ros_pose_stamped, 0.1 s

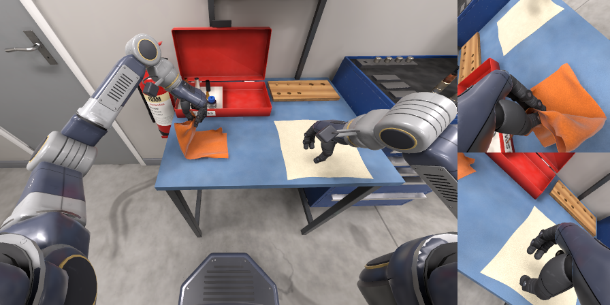R 405 -242 960, -1 0 -100, 99 12 -1, 35, tips 15 22 124, 24 72 125, 6 72 126, -10 40 66, -21 39 59. L 545 112 949, -1 9 -100, -7 99 9, 0, tips 15 -39 125, 25 -47 125, 6 -49 126, -10 -43 56, -22 -42 51. Base. Head 0 52. Camera 109 -1 1339, 61 0 -79, 0 -100 0
right_pose: {position: {x: 0.4049, y: -0.2424, z: 0.9599}, orientation: {x: -0.662, y: -0.749, z: 0.003, w: 0.004}}
right_gripper: {position: 0.0349}
right_thumb: {thumb_x: 0.0153, thumb_y: 0.0220, thumb_z: 0.1242}
right_index: {index_x: 0.0239, index_y: 0.0721, index_z: 0.1251}
right_middle: {middle_x: 0.0061, middle_y: 0.0716, middle_z: 0.1257}
right_ring: {ring_x: -0.0101, ring_y: 0.0404, ring_z: 0.0659}
right_little: {little_x: -0.0215, little_y: 0.0389, little_z: 0.0594}
left_pose: {position: {x: 0.5450, y: 0.1117, z: 0.9492}, orientation: {x: 0.037, y: -0.998, z: -0.044, w: 0.003}}
left_gripper: {position: 0.0000}
left_thumb: {thumb_x: 0.0151, thumb_y: -0.0393, thumb_z: 0.1247}
left_index: {index_x: 0.0254, index_y: -0.0474, index_z: 0.1248}
left_middle: {middle_x: 0.0059, middle_y: -0.0486, middle_z: 0.1265}
left_ring: {ring_x: -0.0100, ring_y: -0.0430, ring_z: 0.0560}
left_little: {little_x: -0.0219, little_y: -0.0418, little_z: 0.0508}
base: {forward: 0.0000, left: 0.0000, turn_left: 0.000}
head: {pan: -0.001, tilt: 0.907}

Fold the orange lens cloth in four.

right_pose: {position: {x: 0.4051, y: -0.2426, z: 0.9598}, orientation: {x: -0.662, y: -0.750, z: 0.003, w: 0.004}}
right_thumb: {thumb_x: 0.0154, thumb_y: 0.0227, thumb_z: 0.1247}
right_index: {index_x: 0.0239, index_y: 0.0722, index_z: 0.1251}
right_middle: {middle_x: 0.0061, middle_y: 0.0717, middle_z: 0.1257}
right_ring: {ring_x: -0.0102, ring_y: 0.0406, ring_z: 0.0659}
right_little: {little_x: -0.0216, little_y: 0.0393, little_z: 0.0593}
left_pose: {position: {x: 0.5461, y: 0.0976, z: 0.9438}, orientation: {x: 0.033, y: -0.996, z: -0.088, w: 0.002}}
left_gripper: {position: 0.0002}
left_thumb: {thumb_x: 0.0182, thumb_y: -0.0686, thumb_z: 0.1112}
left_index: {index_x: 0.0193, index_y: -0.0349, index_z: 0.1192}
left_middle: {middle_x: 0.0045, middle_y: -0.0328, middle_z: 0.1166}
left_ring: {ring_x: -0.0103, ring_y: -0.0425, ring_z: 0.0562}
left_little: {little_x: -0.0214, little_y: -0.0415, little_z: 0.0510}
base: {forward: 0.0002, left: -0.0001, turn_left: 0.000}
